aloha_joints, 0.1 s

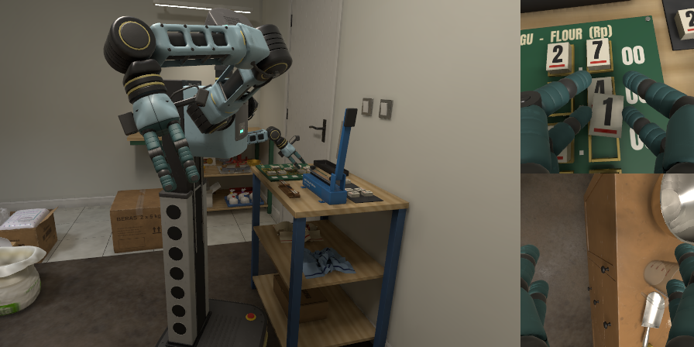R joints 126 25 72 102 -99 -94 -67, 164 -655 320, 40 -14 -91, 37 -88 30, 112, tips 19 -66 131, 19 66 131, -19 66 131, -19 -66 131. L joints -47 18 51 128 44 -56 85, 303 549 74, 62 31 -72, 35 -93 -9, 25, tips 19 21 131, 19 -21 131, -19 -22 131, -19 22 131. Torso joints 719. Base. Camera 369 -1118 468, -16 95 -27, 99 17 2
[-0.820, 0.312, 0.897, 2.232, 0.760, -0.973, 1.492, 0.23, 0.019, 0.021, 0.131, 0.019, -0.021, 0.131, -0.019, -0.022, 0.131, -0.019, 0.022, 0.131, 2.204, 0.442, 1.251, 1.772, -1.723, -1.642, -1.167, 1.00, 0.019, -0.066, 0.131, 0.019, 0.066, 0.131, -0.019, 0.066, 0.131, -0.019, -0.066, 0.131, 0.719, 0.000, 0.000, 0.000]

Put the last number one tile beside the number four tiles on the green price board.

[-0.822, 0.189, 0.877, 2.284, 0.610, -0.976, 1.583, 0.23, 0.019, 0.021, 0.131, 0.019, -0.021, 0.131, -0.019, -0.017, 0.130, -0.019, 0.018, 0.131, 2.203, 0.442, 1.251, 1.771, -1.724, -1.643, -1.166, 1.00, 0.019, -0.066, 0.131, 0.019, 0.066, 0.131, -0.019, 0.066, 0.131, -0.019, -0.066, 0.131, 0.719, 0.000, 0.000, 0.000]
